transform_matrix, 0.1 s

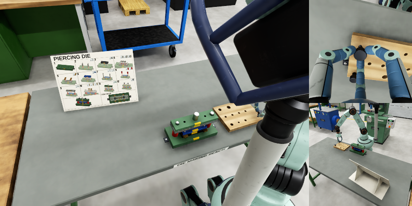R 256 -311 62, 0 -1 -100, 33 94 0, 22, tips 0 -20 146, 16 10 146, -16 10 146. Base. Camera -116 460 759, 64 -25 -73, -34 -94 3
matrix: -0.944 0.330 0.005 0.256 0.330 0.944 -0.005 -0.311 -0.006 -0.003 -1.000 0.062; gripper: 0.022; thumb: 0.000 -0.020 0.146; index: 0.016 0.010 0.146; middle: -0.016 0.010 0.146
base: 0.000 0.000 0.000

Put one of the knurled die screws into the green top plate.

matrix: -0.944 0.331 0.004 0.257 0.330 0.944 -0.005 -0.311 -0.006 -0.003 -1.000 0.078; gripper: 0.007; thumb: 0.000 -0.009 0.142; index: 0.003 0.002 0.139; middle: -0.003 0.002 0.139
